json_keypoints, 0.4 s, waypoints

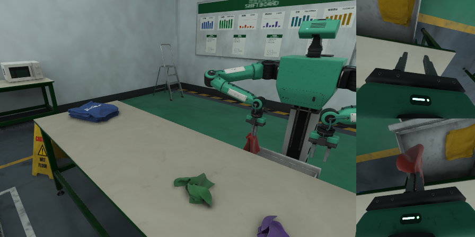R 364 -167 879, 0 -1 -100, 1 100 -1, 3. L 460 205 912, 6 3 -100, 0 100 3, 44. Base. Camera 1563 296 1459, -67 -64 -37, -69 72 0
{"right": {"points": [364.8, -166.6, 999.0, 364.3, -178.9, 879.1, 364.6, -155.6, 878.9]}, "left": {"points": [452.9, 201.1, 1031.7, 460.3, 236.6, 912.9, 460.4, 172.6, 911.1]}, "base": [0.0, 0.0, 0.000]}

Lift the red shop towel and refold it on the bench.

{"right": {"points": [365.3, -166.3, 1004.3, 364.9, -176.8, 884.3, 365.1, -156.8, 884.2]}, "left": {"points": [456.0, 203.0, 1033.9, 464.8, 235.0, 914.3, 462.1, 171.0, 914.1]}, "base": [0.5, 0.1, 0.000]}
